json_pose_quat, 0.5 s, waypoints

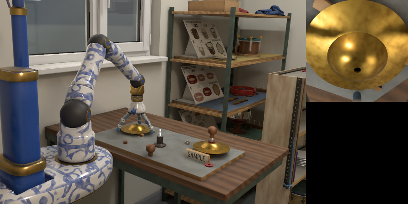R 541 133 889, 0 0 -100, -5 100 0, 142, tips 0 -97 137, 84 48 137, -84 49 137. Base. Camera -712 -1019 1433, 75 62 -23, 65 -76 3
{"arm": {"position": [0.541, 0.133, 0.889], "rotation": [0.001, -0.025, 1.000, -0.002], "gripper": 0.142, "thumb": [0.000, -0.097, 0.137], "index": [0.084, 0.048, 0.137], "middle": [-0.084, 0.049, 0.137]}, "base": [0.000, 0.000, 0.000]}

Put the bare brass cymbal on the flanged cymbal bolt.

{"arm": {"position": [0.540, 0.133, 0.887], "rotation": [0.002, -0.025, 1.000, -0.002], "index": [0.084, 0.049, 0.138], "middle": [-0.084, 0.048, 0.137]}}
